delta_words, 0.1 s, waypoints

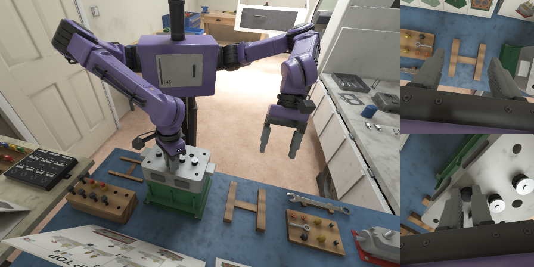R -76 471 391, 0 100 0, -63 0 77, 18. L 227 362 359, -12 89 -44, -96 0 27, 68. Base. Camera 701, 2 65 76, 100 -3 0

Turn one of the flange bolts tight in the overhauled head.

R right 0 tipaway 0 open 10 L up 1 tipaway 0 B500500500
